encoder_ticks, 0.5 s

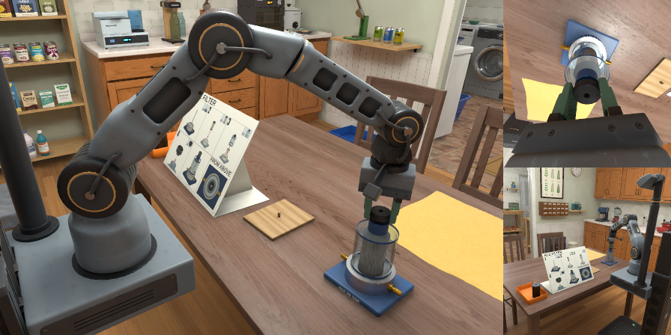R joints 28 38 83 0 59 -62, 525 -253 944, 1 -1 -100, -56 83 -1, 38. Torso joints 483. Base. Camera -45 -634 1358, 50 74 -45, 83 -56 0
2372,2476,2993,2047,2718,1338,38,483,0,0,2048

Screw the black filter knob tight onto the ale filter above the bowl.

2373,2472,3000,2050,2712,2044,0,483,0,0,2048
